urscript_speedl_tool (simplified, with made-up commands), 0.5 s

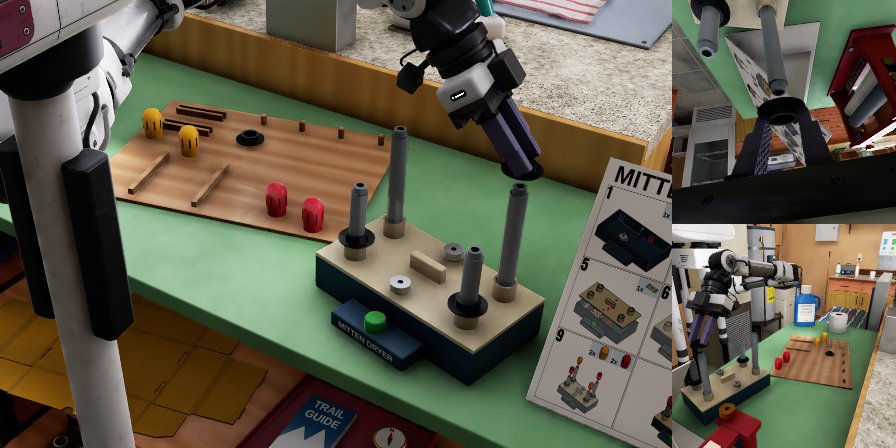R 217 513 896, 56 79 -25, 41 0 91, 28. Base. Camera 768, 1 56 83, 100 -2 0

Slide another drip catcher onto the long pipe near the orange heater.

speedl(in_tool([0.033, 0.000, 0.044, 0.00, 0.04, 0.00]), a=5)
rq_move(255)
set_base([0.000, 0.000, 0.000])
